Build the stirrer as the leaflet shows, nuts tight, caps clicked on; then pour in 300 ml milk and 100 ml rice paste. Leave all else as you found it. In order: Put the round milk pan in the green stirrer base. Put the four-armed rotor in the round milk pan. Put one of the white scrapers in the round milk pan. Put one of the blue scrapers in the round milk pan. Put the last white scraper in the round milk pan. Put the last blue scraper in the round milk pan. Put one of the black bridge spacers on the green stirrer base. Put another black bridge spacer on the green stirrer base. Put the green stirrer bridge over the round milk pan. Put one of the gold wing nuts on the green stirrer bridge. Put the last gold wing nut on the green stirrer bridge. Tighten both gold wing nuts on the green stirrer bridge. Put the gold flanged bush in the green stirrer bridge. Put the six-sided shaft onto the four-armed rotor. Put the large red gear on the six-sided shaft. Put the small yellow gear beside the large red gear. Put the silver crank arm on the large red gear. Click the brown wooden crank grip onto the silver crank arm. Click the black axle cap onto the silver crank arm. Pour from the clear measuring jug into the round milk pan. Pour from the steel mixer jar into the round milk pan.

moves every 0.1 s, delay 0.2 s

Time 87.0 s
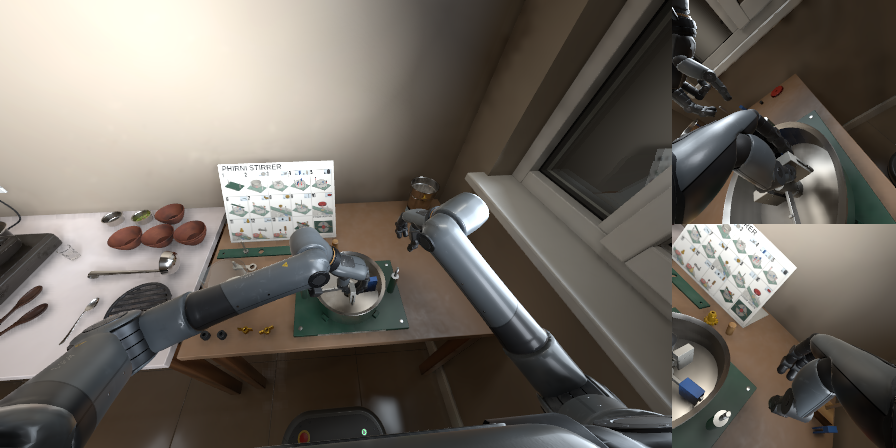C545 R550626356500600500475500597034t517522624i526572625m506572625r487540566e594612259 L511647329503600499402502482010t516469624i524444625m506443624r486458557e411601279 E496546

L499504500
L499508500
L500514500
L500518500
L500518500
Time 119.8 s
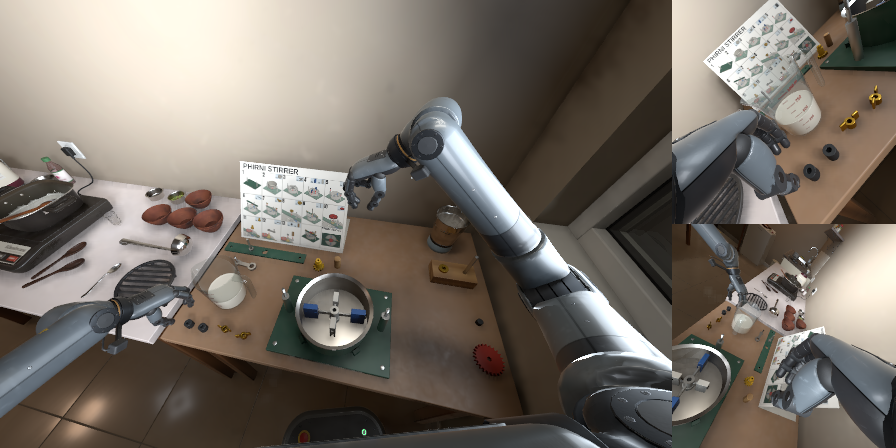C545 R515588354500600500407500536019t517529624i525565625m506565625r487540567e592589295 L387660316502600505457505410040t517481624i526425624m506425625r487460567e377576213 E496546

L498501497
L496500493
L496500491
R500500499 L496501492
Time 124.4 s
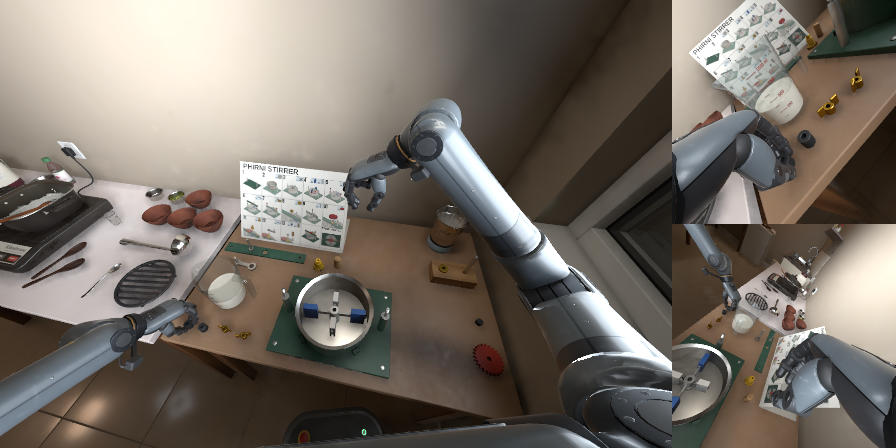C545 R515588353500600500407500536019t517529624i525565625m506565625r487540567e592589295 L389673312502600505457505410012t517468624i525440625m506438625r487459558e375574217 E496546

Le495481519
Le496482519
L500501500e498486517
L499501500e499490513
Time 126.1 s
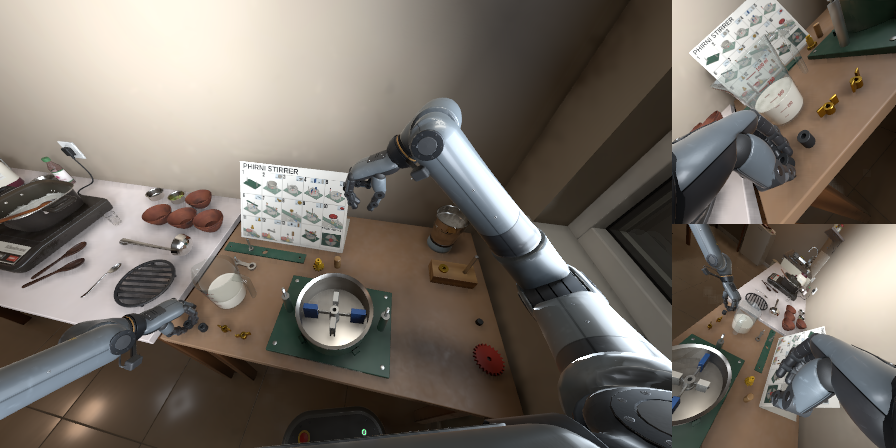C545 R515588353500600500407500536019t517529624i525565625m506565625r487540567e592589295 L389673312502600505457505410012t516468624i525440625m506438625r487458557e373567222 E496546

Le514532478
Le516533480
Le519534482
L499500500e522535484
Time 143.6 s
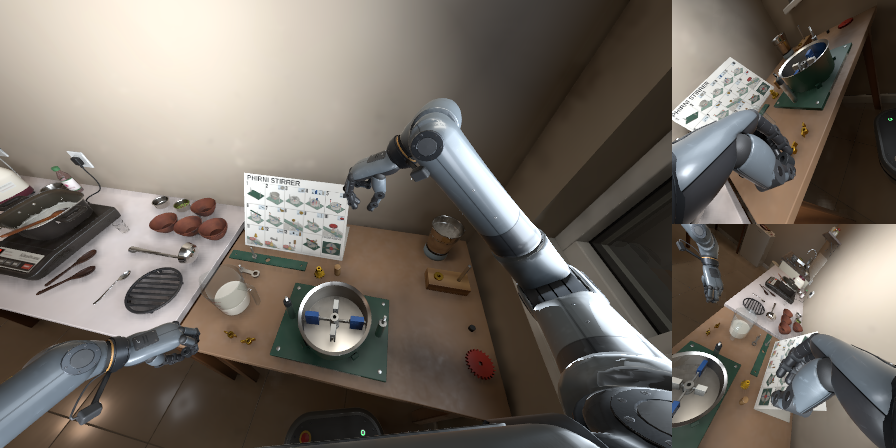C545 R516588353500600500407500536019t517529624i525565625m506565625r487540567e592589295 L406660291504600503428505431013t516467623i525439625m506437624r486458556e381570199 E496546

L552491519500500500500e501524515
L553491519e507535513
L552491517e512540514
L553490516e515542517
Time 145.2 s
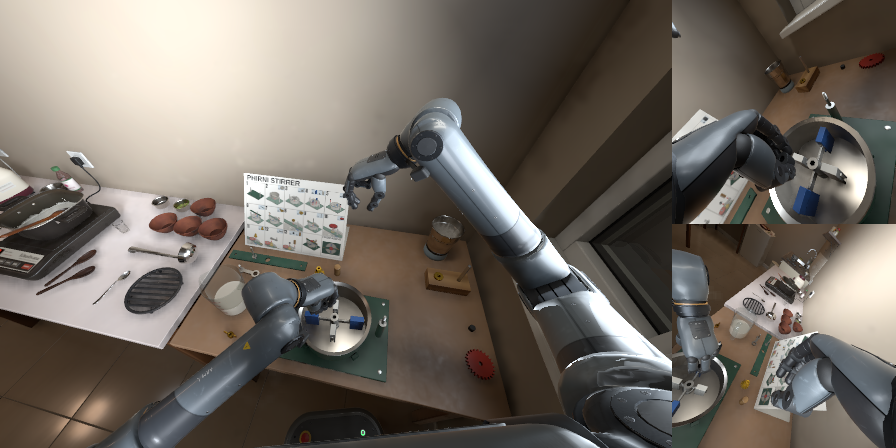C545 R515588353500600500407500536019t517529624i525565625m506565625r487540567e592589295 L494644316503600504428505430013t516467623i525439625m506437624r486458556e412620239 E496546

L554493494
L549499490e531503515
L541505488e517498517
L527508489e503495518
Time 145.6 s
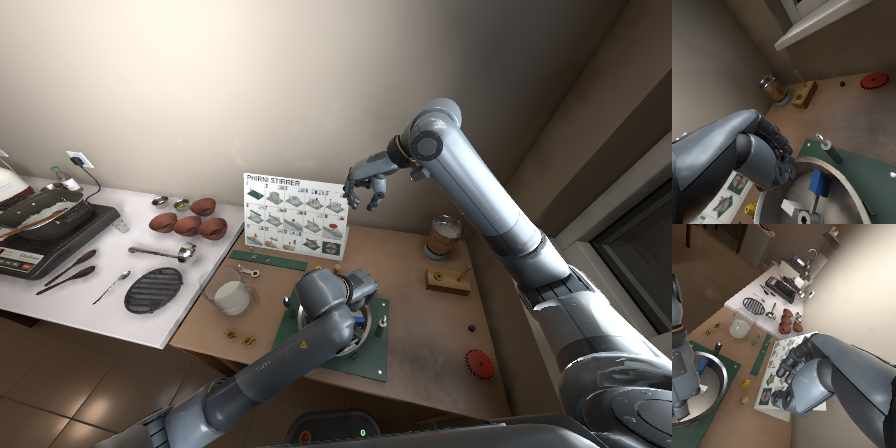C545 R515588353500600500407500536019t517529624i525565625m506565625r487540567e592589295 L521640315503600504429505430013t516467623i525439625m506437624r486458556e433624251 E496546

L514508493e496495515
L504506497e495497509
L501502499499500499500
Lt501491498i499507498r500499500
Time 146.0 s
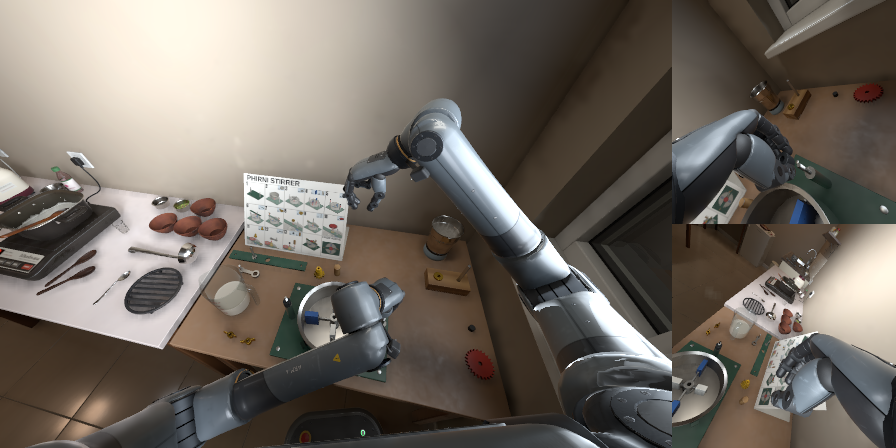C545 R515589353500600500407500536019t517529624i525565625m506565625r487540567e592589295 L531643311503600504429505430013t517467623i525439625m506437624r486458556e433622257 E496546

hold
hold
L499500500
hold
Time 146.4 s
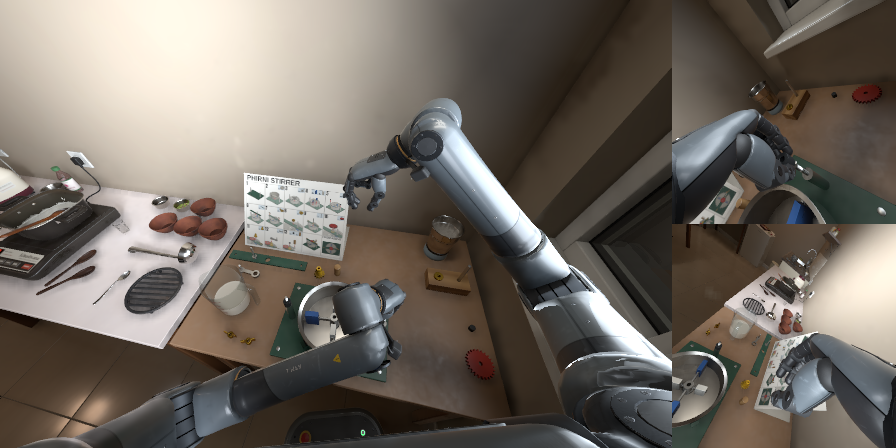C545 R515588353500600500407500536019t517529624i525565625m506565625r487540567e592589295 L531643311504600503429505430013t516468624i525439625m506437624r486457556e433622258 E496546

hold
L500503500499500500500
L501507500497500499500
L501509500497500499500
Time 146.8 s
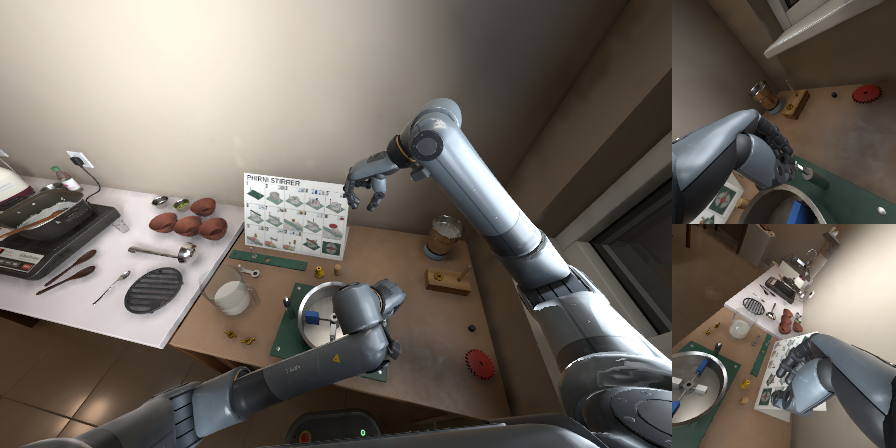C545 R515588353500600500407500536019t517529624i525565625m506565625r487540567e592589295 L531643311504600503429505430013t516468624i525439625m506437624r486457556e433622257 E496546

L500509500498500499500
L499508500
L499506500
Lt501489497m500503499
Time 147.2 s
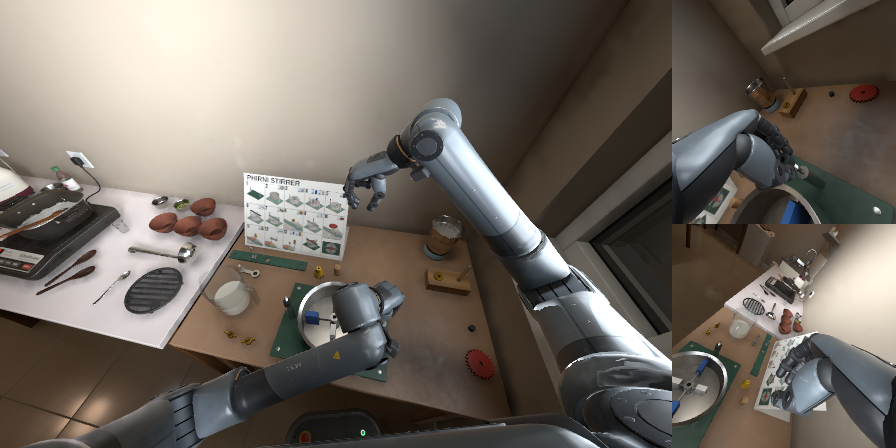C545 R515588353500600500407500536019t517529624i525565625m506565625r487540567e592589295 L531647311505600500429503430013t516468624i525439625m506437624r486457556e433622256 E496546

hold
L500503500
hold
hold
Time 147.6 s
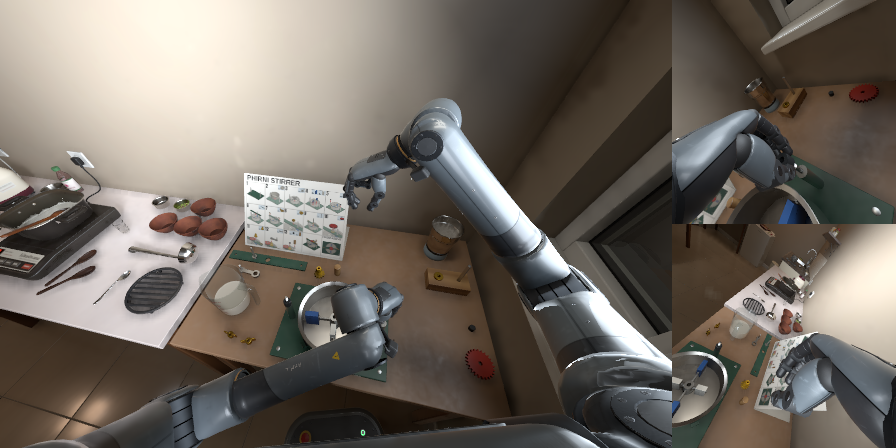C545 R515588353500600500407500536019t517529624i525565625m506565625r487540567e592589295 L532648311505600500429504430013t516468624i525440625m506437624r486457556e433622256 E496546

L500501500
L500499500
L500497500
L500496500
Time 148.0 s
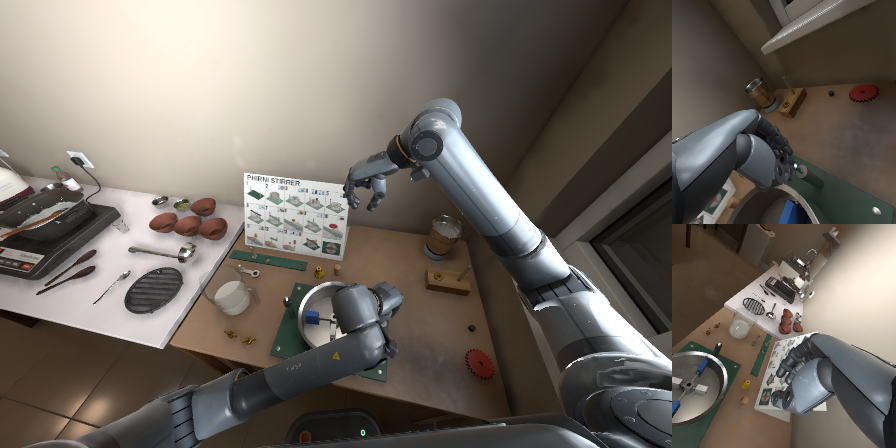C545 R515588353500600500407500536019t517529624i525565625m506565625r487540567e592589295 L532648311505600500429504430013t516468624i525440625m506437624r486457556e433622256 E496546

hold
hold
hold
L500499499500500501500
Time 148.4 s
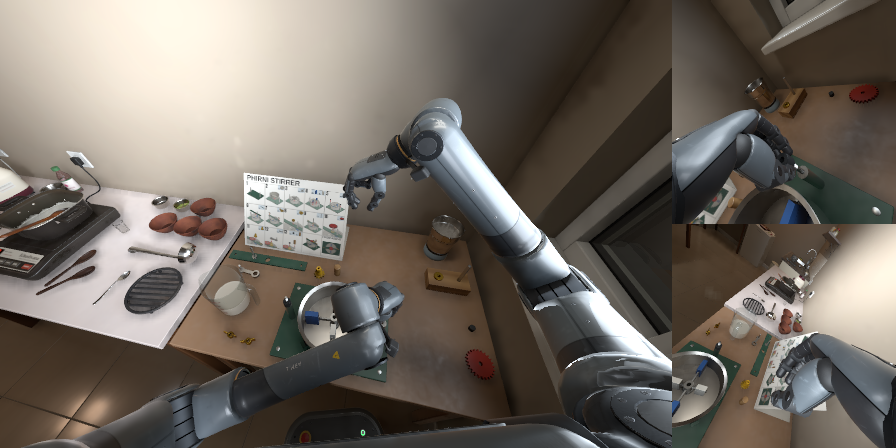C545 R515588353500600500407500536019t517529624i525565625m506565625r487540567e592589295 L531647311505600500429503430013t516468624i525440625m506437624r486457556e433622257 E496546

Lt503489497
L501500499499500501500
L501502500
L500503500500500501500
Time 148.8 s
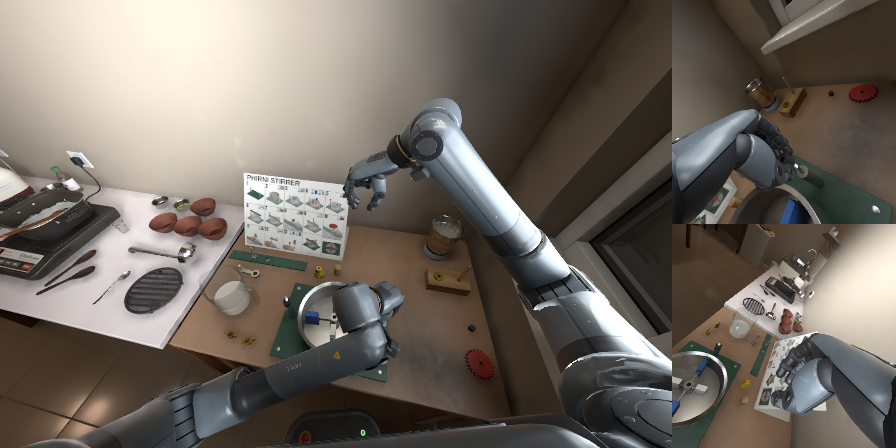C545 R515588353500600500407500536019t517529624i525565625m506565625r487540567e592589295 L532647311504600499429502430013t517468624i525440625m506437624r486457556e434622257 E496546

L500503500t501491497i500505498
Lt501493498m500502500
hold
hold
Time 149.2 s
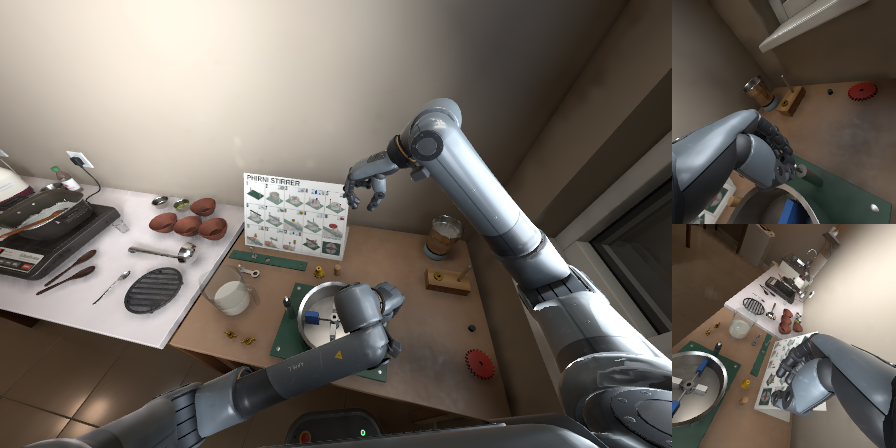C545 R515588353500600500407500536019t517529624i525565625m506565625r487540567e592589295 L532648311503600499429501430013t517468624i525439625m506437624r486457556e434622257 E496546

L500504500
L500508500
L499515499
L499518499t501491498m500503499
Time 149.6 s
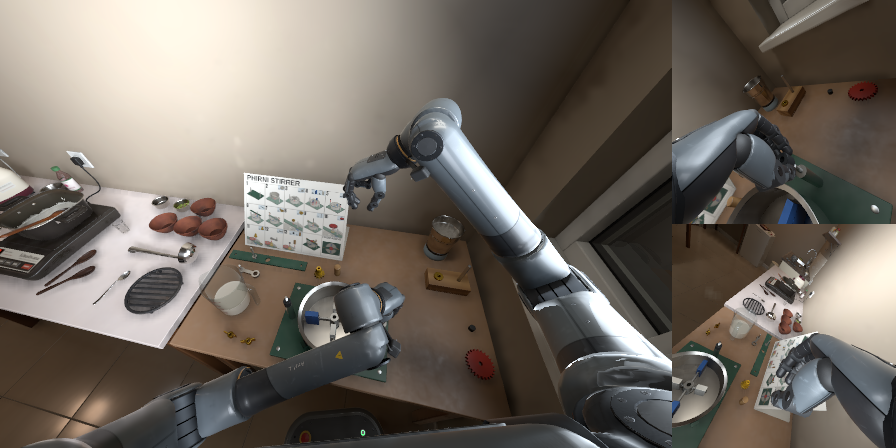C545 R515588353500600500407500536019t517529624i525565625m506565625r487540567e592589295 L532649311503600499429501430013t517468624i525439624m506437625r486457556e434622257 E496546

L500518499t501493498
L499516500t501492498
L500510500i500507498m500504498
L500505500t501493498i500505499m500503499
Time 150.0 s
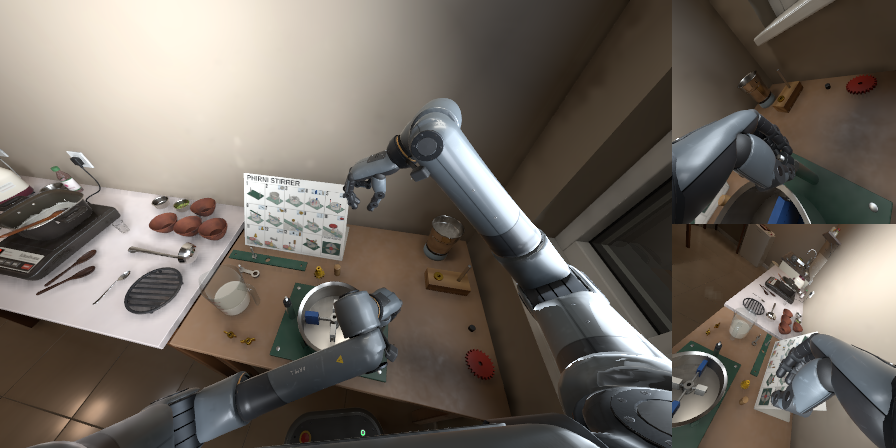C545 R515588353500600500407500536019t517529624i525565625m506565625r487540567e592589295 L532656311503600499429501430013t516467623i525439624m506437625r486457556e433623255 E496546

Lt500498500i500502500m500501500
Lt500501500i500499500m500499500
L499500500t500501500i500499500m500498500
Lt500502500i500498500m500498500
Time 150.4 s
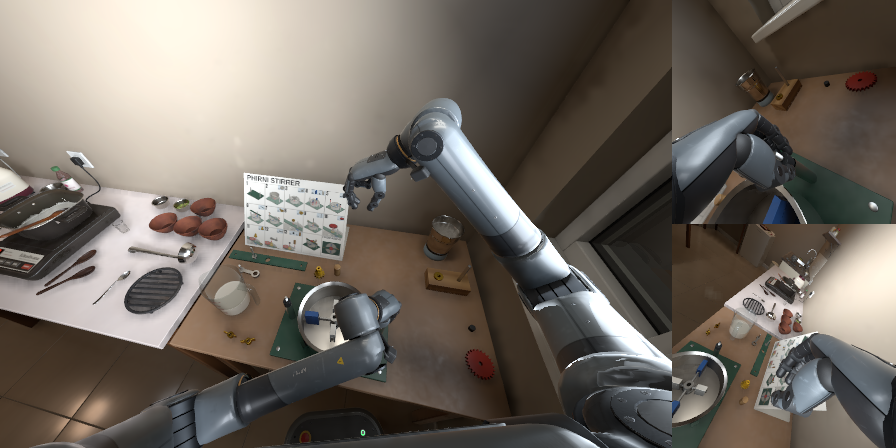C545 R515588353500600500407500536019t517529624i525565625m506565625r487540567e592589295 L532658311503600499429501430014t516468624i525438625m506436625r486457556e433623255 E496546

Lt500502500i500497500m500497500
Lt500506500i501494500m500494500r500501502
Lm500496500r500501505
Lm500498500r500501505
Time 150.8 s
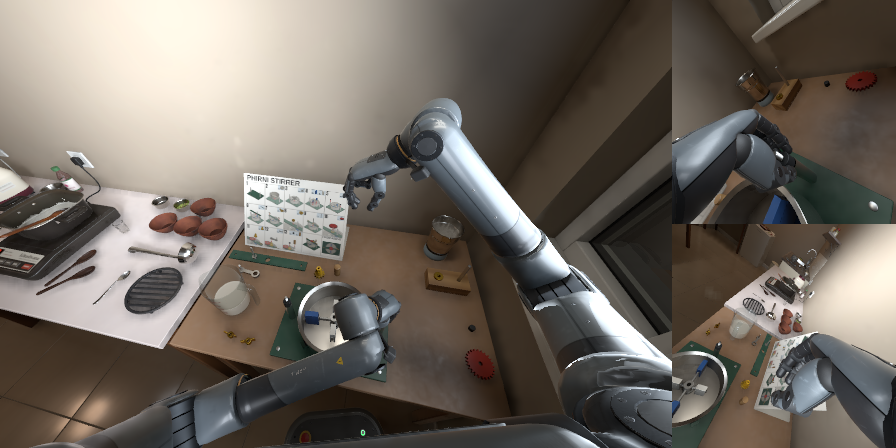C545 R515588353500600500407500536019t517529624i525565625m506565625r487540567e592589295 L532658311503600499429501430021t516471624i525434625m506432625r486457557e433623255 E496546

Lm500501500r500501505
Lr500501505
Lr500501504
Lr500501503
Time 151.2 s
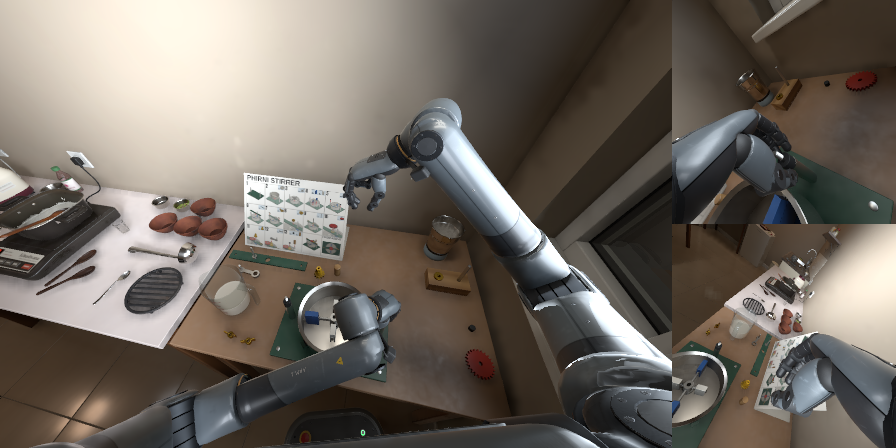C545 R515588353500600500407500536019t517529624i525565625m506565625r487540567e592589295 L532658311503600499429501430027t516475624i526431625m506431625r487459562e433623255 E496546

hold
hold
L500494499r500500501
L500488499
L500485500
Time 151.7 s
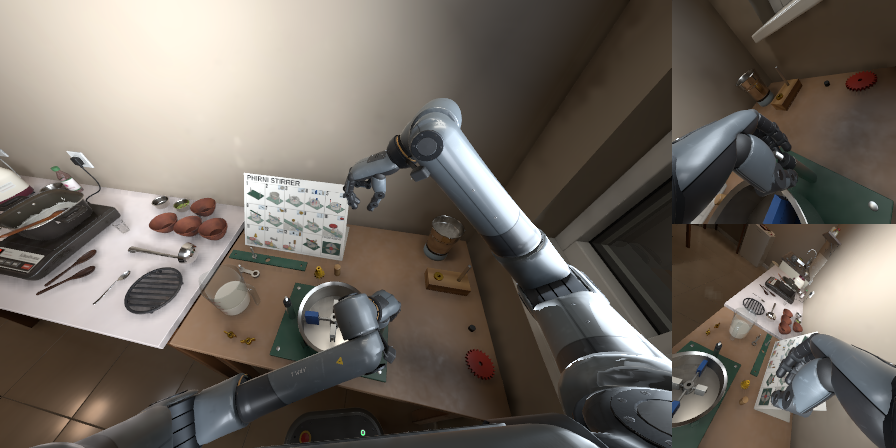C545 R515588353500600500407500536019t517529624i525565625m506565625r487540567e592589295 L532658311503600499429501430027t516475624i526431625m506431625r487460566e433623255 E496546

L500486500
L501492500
hold
hold
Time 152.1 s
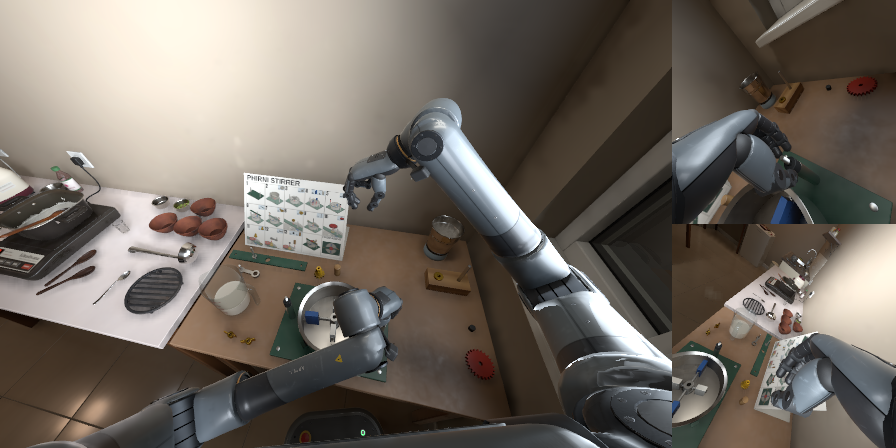C545 R515588353500600500407500536019t517529624i525565625m506565625r487540567e592589295 L531652311503600499429502430027t516475624i526431625m506431625r487460567e433623256 E496546

hold
Lt500502500i500496500m500499500
Lt500516502i502481500m500489501r500500505
Lt500534499i504459493m500469498r500490528
Lt500553487i505452486m500453491r497452547
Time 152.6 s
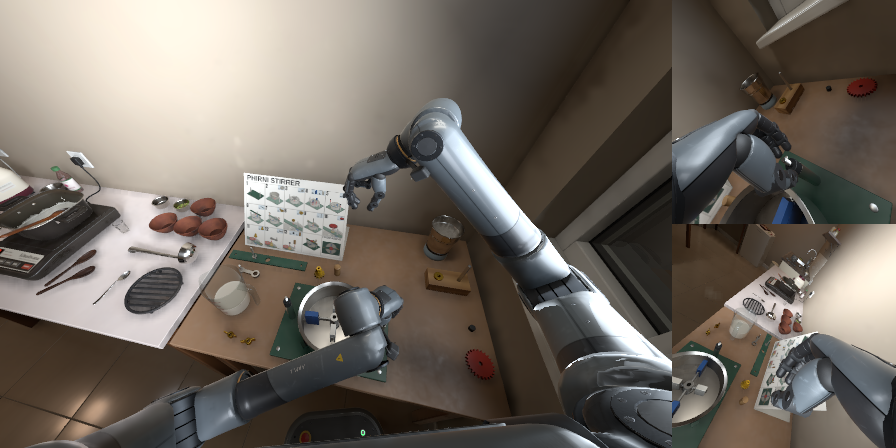C545 R515588353500600500407500536019t517529624i525565625m506565625r487540567e592589295 L532652311503600499429501430030t516476624i526429625m506430625r487460567e434623256 E496546

Lt501546482i504460483m500452483r494425536
Lt501528485r494426510
Lt501512492i501490493m500485491
Lm500494496r498483493
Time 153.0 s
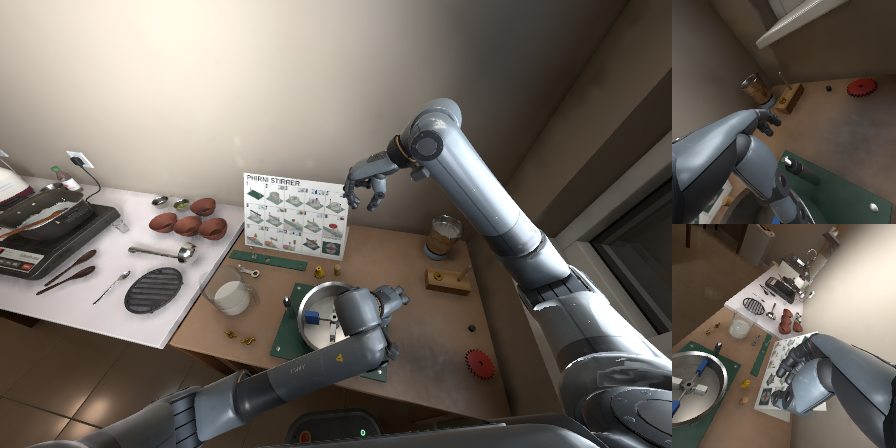C545 R515588353500600500407500536019t517529624i525565625m506565625r487540567e592589295 L532652311503600499429501430096t517524616i531376611m506379614r483403616e434623256 E496546

Lt500503496m500497498r499490494
Lt500503496r499493496
L500498501499499498500
L501494504497496494500
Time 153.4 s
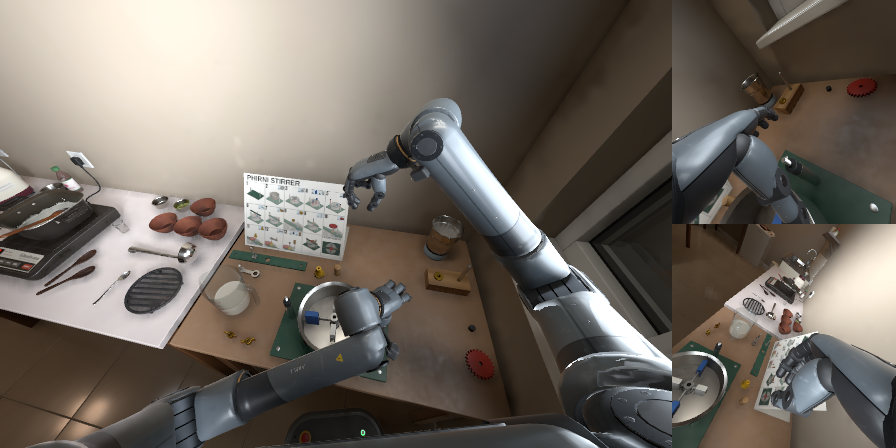C545 R515588353500600500407500536019t517529624i525565625m506565625r487540567e592589295 L532652311503600499429501430096t517536608i532371607m506369608r480372606e434623256 E496546

L501489508495492488500
L499484514493488482500e502505480
L494480521492483477500e504507472
L486476527491478473500e505507466
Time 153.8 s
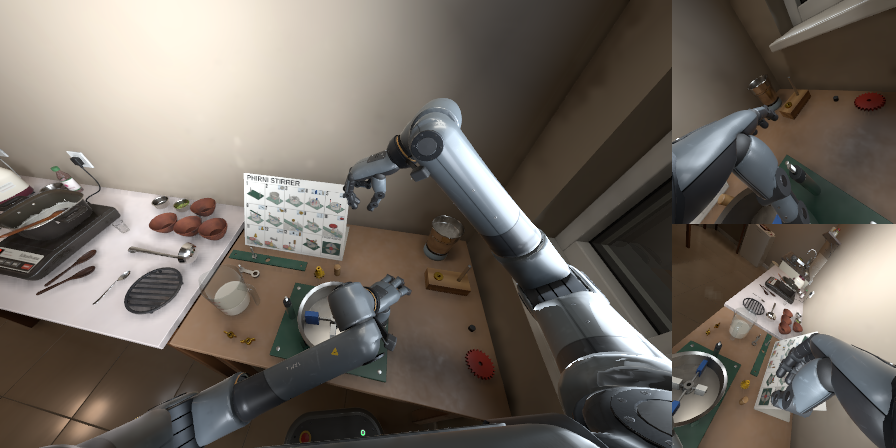C545 R515588353500600500407500536019t517529624i525565625m506565625r487540567e592589295 L532648313516599494436506424096t517537606i532371607m506369608r480370604e434623254 E496546

L472475534491474469500e506506461
L455476540491470467500e507504456
L435480542492466466500e509502452
L415486538495463467500
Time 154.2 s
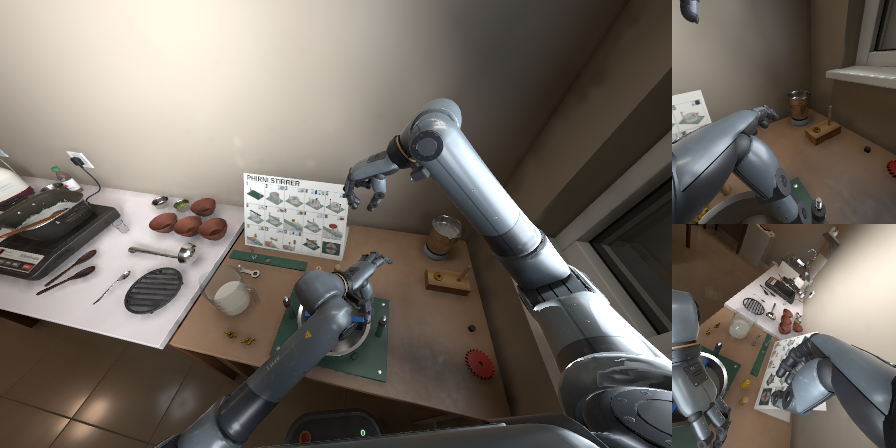C545 R515589353500600500407500536019t517529624i525565625m506565625r487540567e592589295 L525638326558582495471515406096t517537606i532370607m506369608r480370604e436626240 E496546

L396492529497460470500
L382498516499460474500
L374502500501460478500
L372503483503461482500
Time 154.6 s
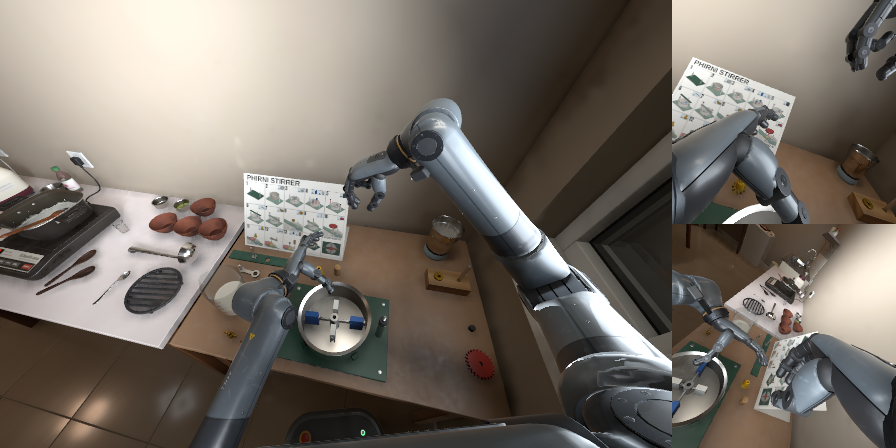C545 R515589353500600500407500536019t517529624i525565625m506565625r487540567e592589295 L487631342582548531532508405096t517537606i532370607m506369608r480370604e440626219 E496546

L379501469505464487500
L393498460505469492500
L408495456505473495500
L428492459505479498500
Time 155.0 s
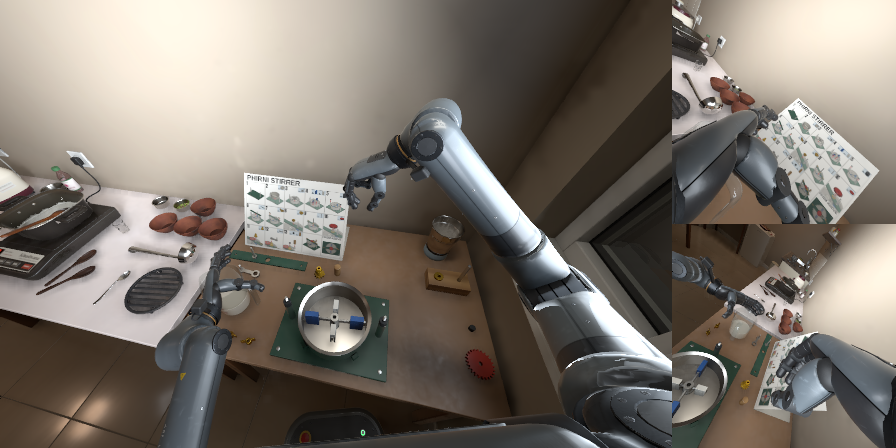C545 R515588353500600500407500536019t517529624i525565625m506565625r487540567e592589295 L433631334562527574577499436096t517537606i532370607m506369608r480369604e445619199 E496546

L447492466504484499500
L466494476503489500500
L484497488
hold
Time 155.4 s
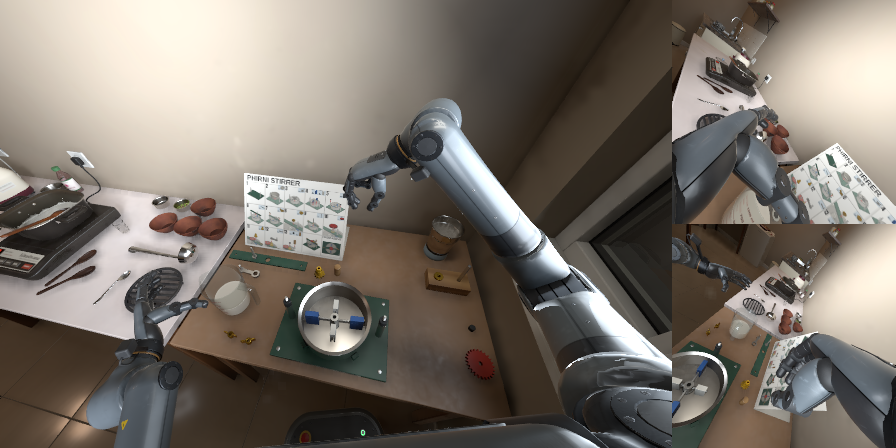C545 R515588353500600500407500536019t517529624i525565625m506565625r487540567e592589295 L402627317538519591592500462096t517537606i532370607m506369608r480369604e450612187 E496546

hold
hold
hold
L500511500500499500500
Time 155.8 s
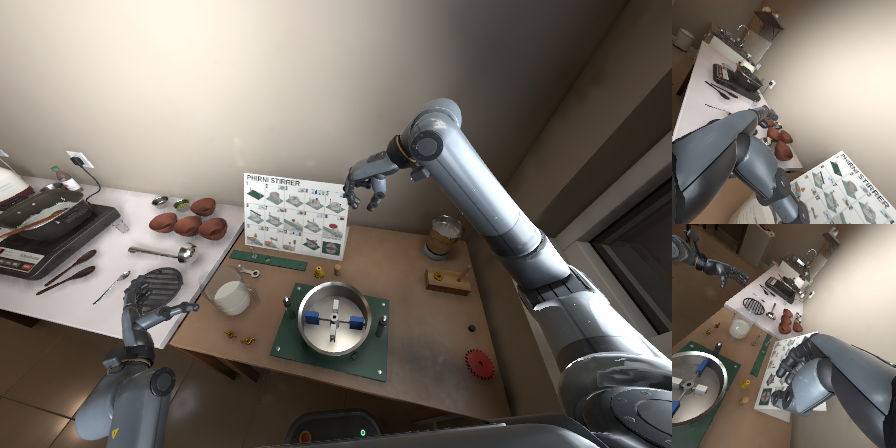C545 R515588353500600500407500536019t517529624i525565625m506565625r487540567e592589295 L401627316537519591593500463096t517537606i532370607m506369608r480369604e450612186 E496546

L500524500
L500538500
L500550500
L499555500
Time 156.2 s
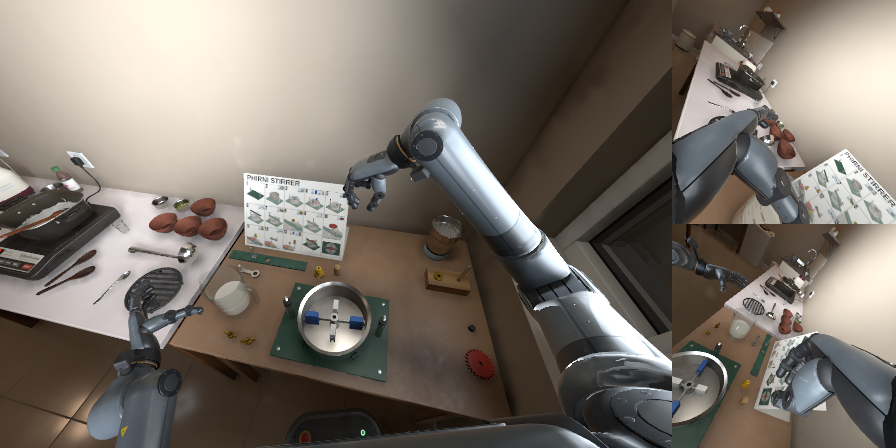C545 R515588353500600500407500536019t517529624i525565625m506565625r487540567e592589295 L401634316536519591593500463096t517537606i532370607m506369608r480369604e449612187 E496546

L499554500
L500543500500499500500
L500529500e494505510
L500514500e499503506
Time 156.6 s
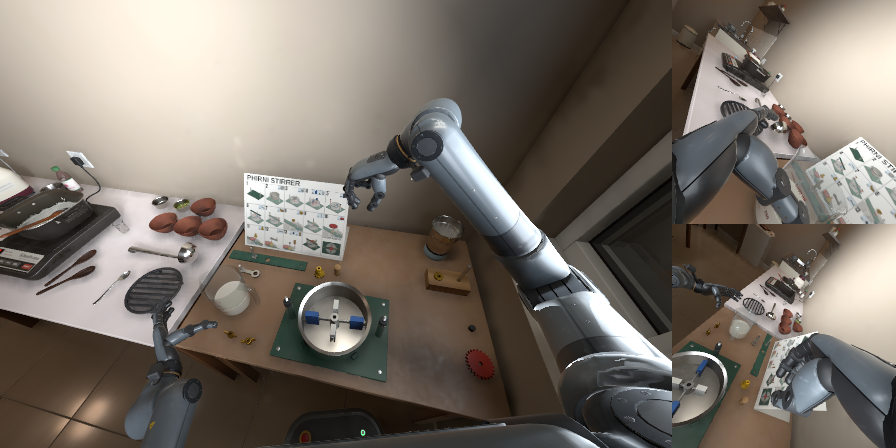C545 R516588353500600500407500536019t517529624i525565625m506565625r487540567e592589295 L401657316536519591593500463096t517537606i532370607m506369608r480369604e439613189 E496546

Le500501502
L500501499
hold
hold
